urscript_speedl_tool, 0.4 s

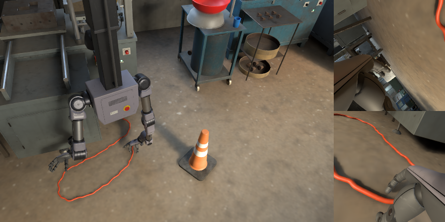R -222 1979 1358, -1 96 -28, -98 5 21, 79, tips 19 18 125, 23 75 125, 5 149 106, -20 141 101, -44 121 87. L -739 1745 1010, -8 15 -99, 98 -19 -10, 96, tips 15 12 123, 26 -105 124, 5 -106 125, -16 -106 122, -40 -102 103. Base. Camera 2003, 3 72 69, 100 -4 0

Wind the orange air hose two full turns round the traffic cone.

speedl(in_tool([-0.006, 0.000, 0.013, 0.00, 0.00, 0.00]), a=5) # right
rq_move(45) # right
set_thumb([0.000, 0.000, 0.000]) # right
set_index([0.000, 0.000, 0.000]) # right
set_middle([0.000, 0.000, 0.000]) # right
set_ring([0.000, 0.000, 0.000]) # right
set_little([0.000, 0.000, 0.000]) # right
speedl(in_tool([0.000, 0.000, 0.000, 0.00, 0.00, 0.00]), a=5) # left
rq_move(0) # left
set_thumb([0.000, 0.000, 0.000]) # left
set_index([0.000, 0.000, 0.000]) # left
set_middle([0.000, 0.000, 0.000]) # left
set_ring([0.000, 0.000, 0.000]) # left
set_little([0.000, 0.000, 0.000]) # left
set_base([0.000, 0.000, 0.000])
